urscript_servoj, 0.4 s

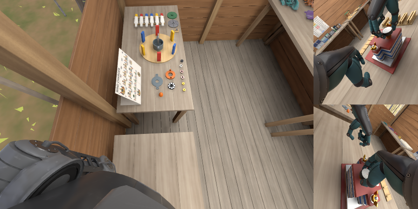R joints -47 39 -97 66 98 92 -22, -317 -290 157, 0 1 -100, 100 -9 0, 31, tips 14 23 124, 24 68 126, 6 69 125, -10 42 56. L joints -6 -2 -115 79 -24 -51 32, -175 -206 146, 0 1 -100, 2 100 1, 18, tips 17 -24 107, 17 -70 108, 6 -43 74, -10 -40 66. Torso joints 740. Base. Camera 208 24 996, 30 15 -94, 44 -90 0
servoj([-0.8148, 0.6749, -1.6893, 1.1444, 1.7097, 1.6023, -0.3843]) # right
rq_move(174) # right
set_thumb([0.014, 0.023, 0.124]) # right
set_index([0.024, 0.068, 0.126]) # right
set_middle([0.006, 0.069, 0.125]) # right
set_ring([-0.010, 0.042, 0.056]) # right
servoj([-0.1127, -0.0375, -1.9990, 1.3707, -0.4108, -0.8830, 0.5540]) # left
rq_move(207) # left
set_thumb([0.017, -0.024, 0.107]) # left
set_index([0.017, -0.070, 0.108]) # left
set_middle([0.006, -0.043, 0.074]) # left
set_ring([-0.010, -0.040, 0.066]) # left
set_torso([0.740])
set_base([0.000, 0.000, 0.0000])

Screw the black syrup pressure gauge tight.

servoj([-0.9264, 0.6082, -1.4443, 1.2904, 2.0637, 1.6244, 0.0912]) # right
rq_move(212) # right
set_thumb([0.019, 0.043, 0.119]) # right
set_index([0.022, 0.056, 0.123]) # right
set_middle([0.006, 0.060, 0.122]) # right
set_ring([-0.010, 0.044, 0.055]) # right
servoj([-0.1131, -0.0369, -1.9994, 1.3713, -0.4129, -0.8833, 0.5549]) # left
set_thumb([0.018, -0.024, 0.107]) # left
set_base([0.000, 0.000, -0.0002])
